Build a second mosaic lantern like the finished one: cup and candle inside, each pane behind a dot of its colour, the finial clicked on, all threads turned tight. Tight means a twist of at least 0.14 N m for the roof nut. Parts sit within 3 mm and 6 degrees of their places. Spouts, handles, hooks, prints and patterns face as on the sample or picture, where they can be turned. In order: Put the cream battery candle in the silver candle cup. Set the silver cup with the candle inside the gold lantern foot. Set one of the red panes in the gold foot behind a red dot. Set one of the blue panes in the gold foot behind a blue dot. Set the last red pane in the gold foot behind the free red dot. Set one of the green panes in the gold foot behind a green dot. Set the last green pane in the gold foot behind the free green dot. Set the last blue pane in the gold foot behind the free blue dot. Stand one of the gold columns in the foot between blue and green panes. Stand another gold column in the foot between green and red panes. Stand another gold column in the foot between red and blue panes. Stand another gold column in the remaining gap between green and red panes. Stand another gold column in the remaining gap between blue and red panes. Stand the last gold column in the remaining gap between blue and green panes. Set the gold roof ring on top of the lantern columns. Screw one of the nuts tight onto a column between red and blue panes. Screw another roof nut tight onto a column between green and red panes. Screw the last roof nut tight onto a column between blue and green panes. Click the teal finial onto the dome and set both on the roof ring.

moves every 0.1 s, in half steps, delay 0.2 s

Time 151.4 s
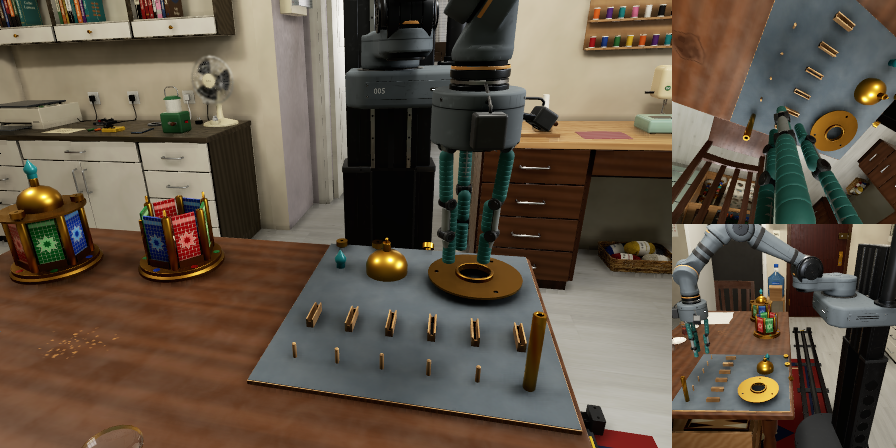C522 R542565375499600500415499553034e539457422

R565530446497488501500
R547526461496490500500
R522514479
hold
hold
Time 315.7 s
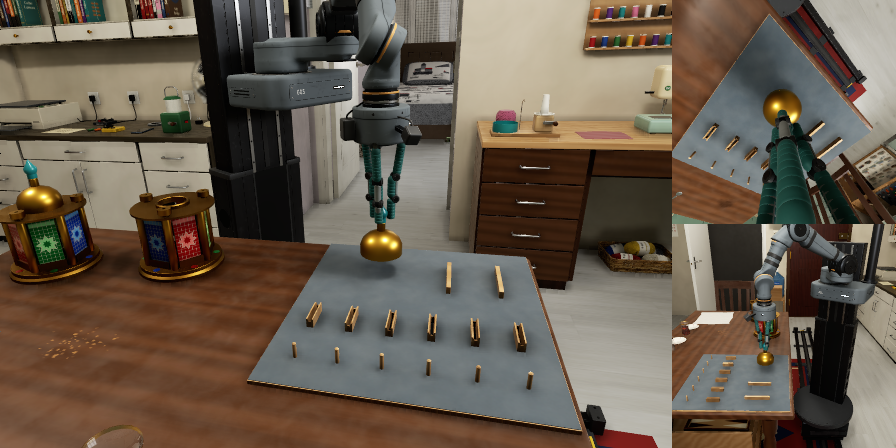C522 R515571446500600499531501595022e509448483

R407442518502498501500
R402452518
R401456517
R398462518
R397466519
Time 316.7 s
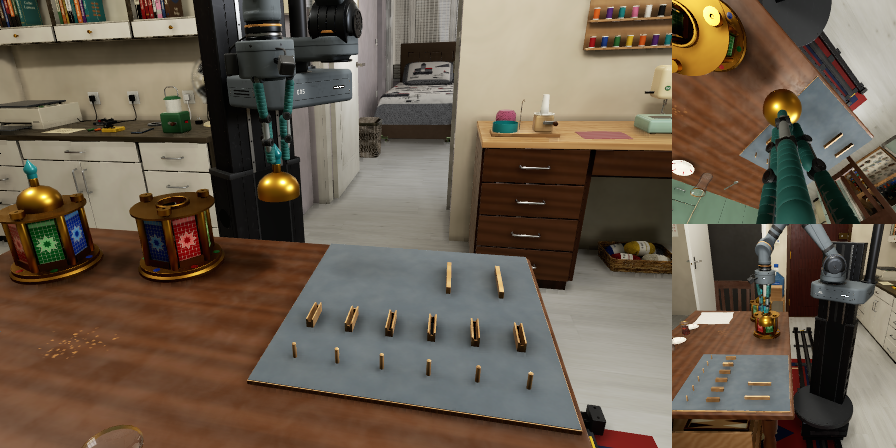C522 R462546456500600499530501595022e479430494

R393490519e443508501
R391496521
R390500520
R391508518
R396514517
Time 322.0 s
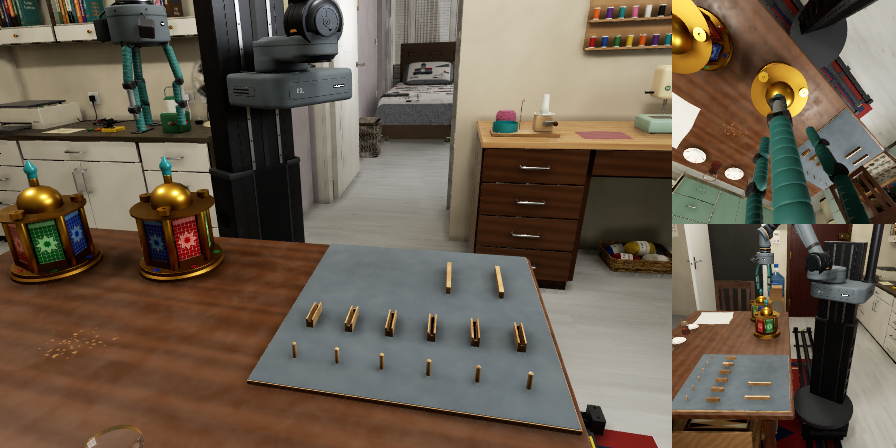C522 R411532466500600500530500595075e454429495

done
